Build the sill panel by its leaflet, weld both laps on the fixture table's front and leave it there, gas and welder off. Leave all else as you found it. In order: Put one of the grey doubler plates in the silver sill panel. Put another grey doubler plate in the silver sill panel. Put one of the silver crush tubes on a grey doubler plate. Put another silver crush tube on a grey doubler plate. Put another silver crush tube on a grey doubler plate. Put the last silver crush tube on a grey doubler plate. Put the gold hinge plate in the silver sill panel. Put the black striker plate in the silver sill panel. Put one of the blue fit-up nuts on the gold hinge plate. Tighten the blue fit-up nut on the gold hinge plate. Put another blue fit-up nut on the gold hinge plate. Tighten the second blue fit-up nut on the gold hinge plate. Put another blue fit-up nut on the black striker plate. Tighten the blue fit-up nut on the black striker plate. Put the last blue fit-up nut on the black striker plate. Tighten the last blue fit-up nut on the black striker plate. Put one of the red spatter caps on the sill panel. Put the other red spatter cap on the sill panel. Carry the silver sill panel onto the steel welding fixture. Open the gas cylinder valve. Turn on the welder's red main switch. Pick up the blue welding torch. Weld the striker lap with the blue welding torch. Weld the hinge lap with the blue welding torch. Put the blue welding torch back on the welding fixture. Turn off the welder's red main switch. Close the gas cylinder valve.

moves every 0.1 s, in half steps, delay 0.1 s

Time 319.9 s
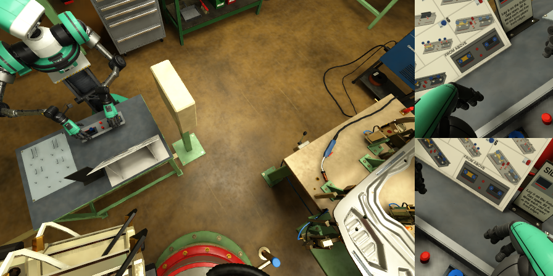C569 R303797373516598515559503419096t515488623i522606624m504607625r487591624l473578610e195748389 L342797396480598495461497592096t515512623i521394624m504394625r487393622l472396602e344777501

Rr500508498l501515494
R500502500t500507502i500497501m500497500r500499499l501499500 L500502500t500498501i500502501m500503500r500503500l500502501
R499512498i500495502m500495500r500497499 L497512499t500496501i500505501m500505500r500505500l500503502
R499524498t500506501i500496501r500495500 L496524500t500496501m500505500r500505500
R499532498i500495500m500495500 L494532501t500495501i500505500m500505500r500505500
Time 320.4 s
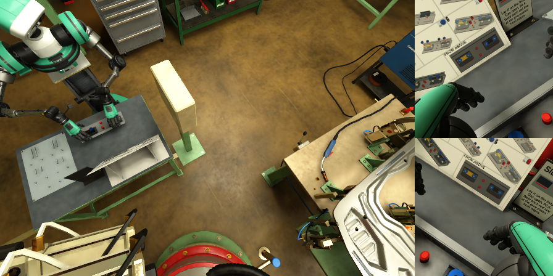C569 R303799373516598515559503419094t515494625i521602625m504603625r487601621l473596606e195748389 L342799396480598495461497592096t515509624i521399625m504398625r488397622l472398603e344778502

R500532500i500499500m500496500 L494532501t500490502i500504501m500502500l500503502
R500530500i500502499 L496530500t500498500i500501500m500502500l500501501
R498528501i500504498 L498530501t500493501i500504501m500502500l500502501
R500528500i500504498 L500528500t500503499i500499500m500501500
R500528500i500505498 L501530502
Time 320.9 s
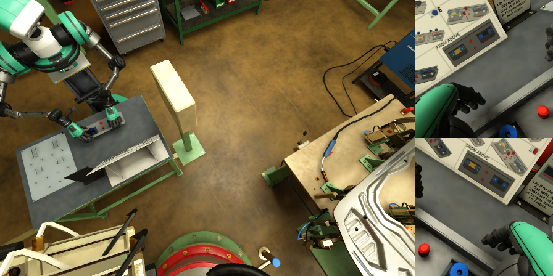C569 R303807373516598515559503419087t515495624i521595627m504598625r487599622l473595607e195751390 L341807396480598495461497592083t515501625i521404626m504402625r488401622l472402606e342780503

R500530500t500505501i500506498m500499500 L500528500i500498499
R500526500t499500500i500507498m499500500 L500528500
R498518501t500499500i500504498m499500500 L500516500
Ri501502499m500501500
R500500500i501502499m501500500
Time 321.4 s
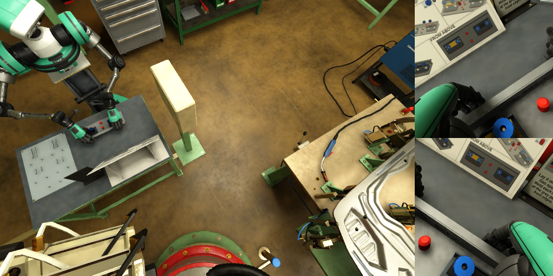C569 R303813373516598515559503419087t515496625i520597627m503598625r487599622l473595607e196753391 L341813396480598495461497592088t515505624i521402625m504402625r488401622l472402606e341781504

Rt500502500m500497500r500497500l500501500 Lt500497500i500504500m500503500r500503500l500503501
Rt500504500i500504498m500495500r500495500l500497501 Lt500495500i500506500m500505500r500505500l500505502
Rt500504500i500508498m500495500r500495500l500495502 L500500500t500495500i500506500m500505500r500505500l500505502
Rt500504500m500495500r500495500l500498501 Lt500495500i500506500m500505500r500505500l500506501
Rt500504500i500507498m500495500r500495500l500495501 Lt500495500i500506500m500505500r500505500l500505500
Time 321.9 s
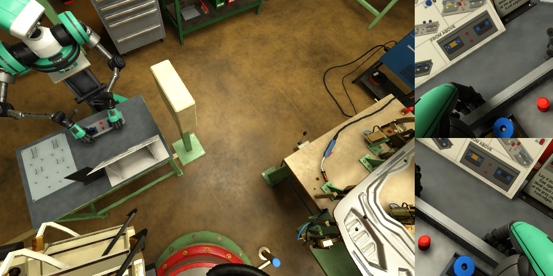C569 R303813373516598515559503419082t515500625i521599626m504593625r487594622l473592608e196754391 L341813396480598495461497592077t515499624i521408625m504407625r488406622l473410609e341781505

Rt500504500m500495500r500495500l500493501 Lt500495500i500506500m500505500r500505500l500502500
Rt500503500m500495500r500495500 Lt500496500i500506500m500505500r500505500l499495498
Rt500503500m500495500r500495500l500495500 Lt500501500i500506500m500505500r500505500
Rt500503500m500495500r500495500l500495500 Lt500501500i500501500m500505500r500505500
Rt500503500m500495500r500495500l500495500 Li500499500m500505500r500505500
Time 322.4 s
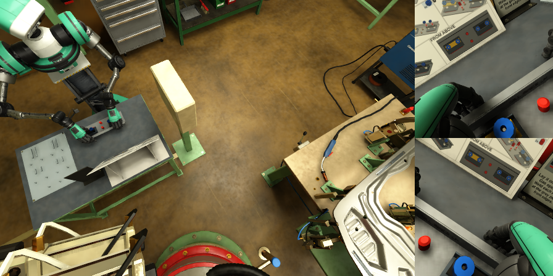C569 R303813373516598515559503419075t515505625i521604625m504585625r488586622l473583609e196754391 L341813396480598495461497592066t515496624i521415625m504415625r488414622l473414610e341781505

Rt500499500m500495500r500495500l500495500 Lm500505500r500505500
Rt500498500m500495500r500495500l500501500 Lm500505500r500505500
Rm500495500r500495500l500501500 Li500501500m500505500r500505500
Rm500495500r500495500 Lm500505500r500505500
Rm500495500r500495500 Lm500505500r500505500
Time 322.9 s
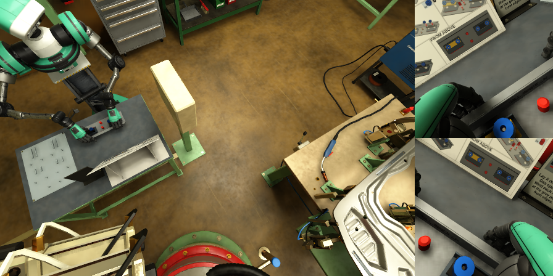C569 R303813373516598515559503419072t515504625i521604625m504577625r488578622l473582609e196753391 L341813396480598495461497592063t515496624i521414625m504423625r488422622l473413610e341781505

Rt500499500m500495500r500495500 Lm500505500r500505500
Rm500495500r500495500 Lt500496500i500502500m500501500r500501500
Rm500495500r500495500 Lt500485500i500508500m500502499r500501500
Rt500505500i500497501m500499499r500510500l500503500 Lt501472497i500514499m500505498l499497499
Rt501517499i500491502m500497498 Lt502464494i500519498m500509497r500503499l499498499
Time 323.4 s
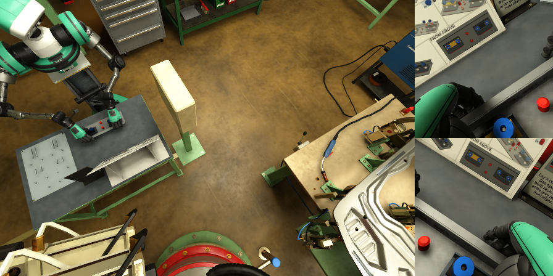C569 R303813373516598515559503419070t515503625i521604625m504571626r488572622l473582609e196753391 L341813396479598495461497592057t515493625i521416625m504426625r488425622l473413610e341781504

Rt501530497i500485503m500493497 Lr500504499
Rt502534495i499483503m500490497 Lt502464493i500522497m500512497r500506499l500499500
Rt502530496m501489497r500499500 Lt501465493
Rt502533493i500487500m501482496r500495499l500497500
Ri500486500 Lt501464493m501511498r500505499l500498500
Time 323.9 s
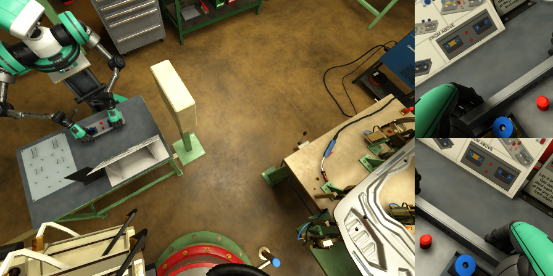C569 R303813373515598515559503419057t515511624i520592628m504573625r488582622l473585609e196753391 L341813396479598495461496592053t516491624i521417625m504428624r487427621l473413610e341781504

Rt502534493r500495500
Ri500492500r500496500l500497500
Ri500493500
Rt501535493r500503500
Rl500497501
Rr500502501
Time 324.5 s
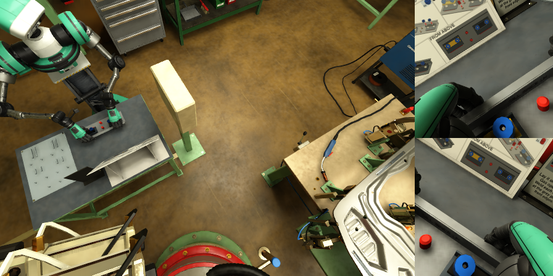C569 R303813373515598515559503419054t516510624i521587627m504572625r488576621l472582609e196753391 L341813396479598495461496592053t516491624i521417625m504428625r487428621l473413610e341781504

Rr500496500
Rl501498500
Rr500501500l501499500
Rr500504500
Rr500503500l500498500
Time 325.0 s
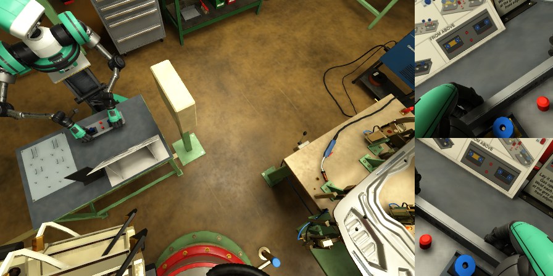C569 R303813373515598515559503420054t516510624i521587627m504572625r488576621l473583609e196753391 L341813396479598495461496592053t516491624i521417625m504428625r487428621l473413610e341781504

Rt500534493r500499500
Rr500496500 Lt500464492
Rl500497500
Rr500501500 Lr501505500
Rr500503500 Lt500464493
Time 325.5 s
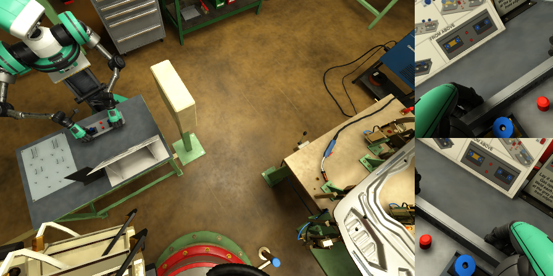C569 R303813373515598515559503419054t516510624i521587627m504572626r488575621l472582609e196753391 L341813396479598495460496592053t516491624i521418625m504428625r487428621l473413610e341781504

hold
Rr501500500 Lr500506499
Rr500497500
Rl501497501
Rr499500500
Rr500503500
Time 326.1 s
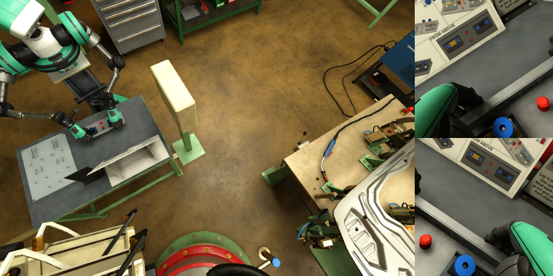C569 R303813373515598515559503419054t516510624i521587627m504572626r488575621l472582609e196753391 L341813396479598495460497592053t516491624i521418625m504428625r488428621l473413610e341781505

Rl501498500
Rt499534493r500501500l501499500
Rr500497500l500499500
Rr500496500l500498500
Rr500499500
Rr500503500
